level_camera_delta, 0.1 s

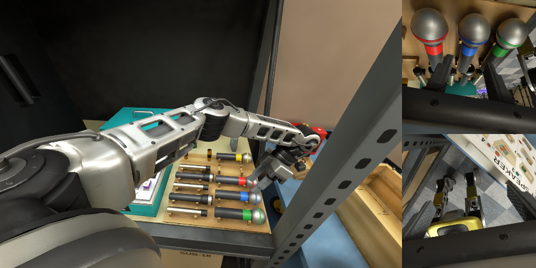R 276 177 -17, 0 100 0, 73 0 -68, 110. L 176 433 323, -55 83 -12, -10 -21 -97, 48. Base. Head 43 35. Camera 1344, 0 58 81, 100 0 0

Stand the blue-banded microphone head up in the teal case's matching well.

L498503500500500500500 B500500500
